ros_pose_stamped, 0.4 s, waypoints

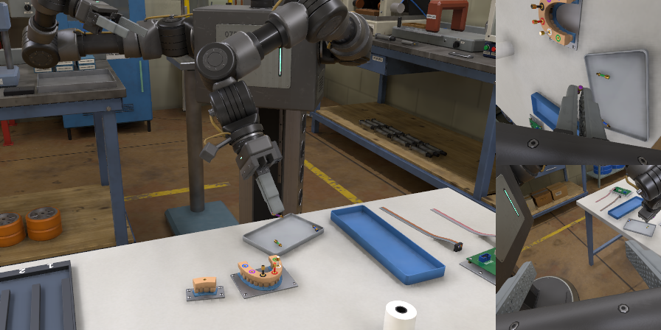R 378 -227 340, -8 90 -42, 99 13 10, 110. L 675 198 79, 36 50 -79, -71 -40 -58, 5. Camera 1464 377 480, -89 -26 -37, -28 96 0
right_pose: {position: {x: 0.3784, y: -0.2268, z: 0.3396}, orientation: {x: -0.534, y: -0.652, z: -0.387, w: 0.376}}
right_gripper: {position: 0.1100}
left_pose: {position: {x: 0.6754, y: 0.1977, z: 0.0793}, orientation: {x: -0.835, y: 0.444, z: -0.042, w: 0.322}}
left_gripper: {position: 0.0048}

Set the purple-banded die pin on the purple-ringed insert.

right_pose: {position: {x: 0.3784, y: -0.2264, z: 0.3396}, orientation: {x: -0.534, y: -0.652, z: -0.387, w: 0.376}}
left_pose: {position: {x: 0.7170, y: 0.1951, z: 0.0832}, orientation: {x: -0.906, y: 0.272, z: -0.181, w: 0.271}}
left_gripper: {position: 0.0038}
